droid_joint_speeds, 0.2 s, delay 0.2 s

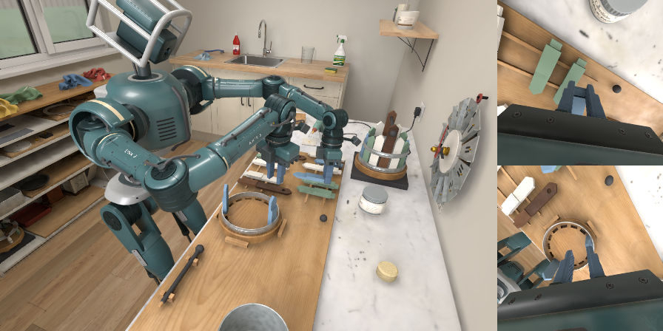R joints 89 24 -72 90 93 -102 0, 475 -62 1060, -2 12 -99, 91 -40 -7, 24. L joints 92 23 -98 60 98 -79 55, 606 144 958, 5 -11 -99, 31 -94 12, 21. Torso joints 401. Base. Camera 637 -705 1501, -30 80 -53, 93 36 2

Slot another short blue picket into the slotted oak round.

[-0.08, 0.03, 0.20, 0.12, 0.22, 0.52, 1.49, 0.78, -0.05, 0.72, 0.17, 0.89, 0.54, 0.28, 1.58, 0.90, -0.029, 0.000, 0.000, 0.00]
